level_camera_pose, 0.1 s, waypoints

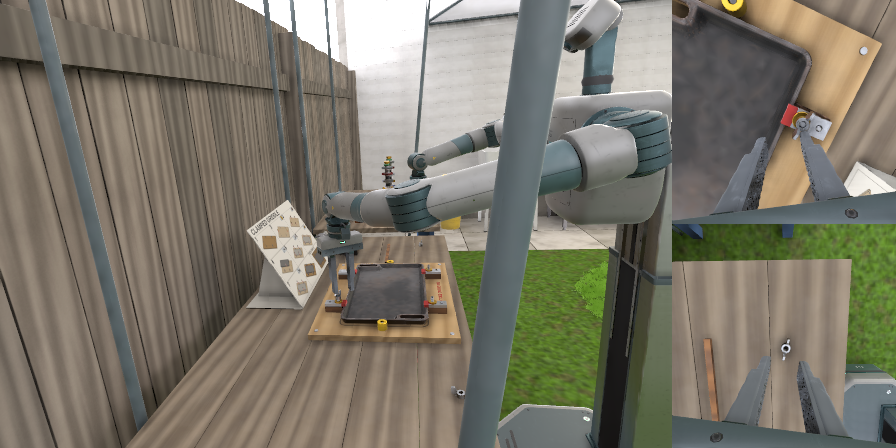R 320 483 1667, 0 100 0, 94 0 -33, 34. L -19 515 1129, 0 100 0, -93 0 -37, 40. Base. Camera 1372, -2 27 96, 100 8 0
R580621667500600500594500467034 L495629532500600500407500463040 B500500500

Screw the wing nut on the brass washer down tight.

R580621667500600500595500468034 L502629528500600500415500448040
